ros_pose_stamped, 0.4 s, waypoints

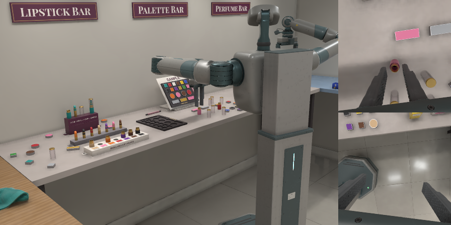R 381 -477 307, 0 0 -100, 0 -100 0, 128. L 599 41 68, -1 0 -100, 26 -97 0, 36. Base. Camera -1314 1193 622, 87 -42 -26, -45 -89 -3
right_pose: {position: {x: 0.3811, y: -0.4766, z: 0.3073}, orientation: {x: -1.000, y: 0.000, z: 0.001, w: 0.001}}
right_gripper: {position: 0.1280}
left_pose: {position: {x: 0.5985, y: 0.0410, z: 0.0680}, orientation: {x: -0.991, y: -0.131, z: 0.003, w: 0.002}}
left_gripper: {position: 0.0357}
base: {forward: 0.0000, left: 0.0000, turn_left: 0.000}

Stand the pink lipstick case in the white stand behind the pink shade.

right_pose: {position: {x: 0.3810, y: -0.4757, z: 0.3077}, orientation: {x: -1.000, y: 0.000, z: 0.000, w: 0.000}}
left_pose: {position: {x: 0.5979, y: 0.0411, z: 0.0324}, orientation: {x: -0.991, y: -0.131, z: 0.000, w: 0.003}}
base: {forward: 0.0000, left: -0.0001, turn_left: 0.000}
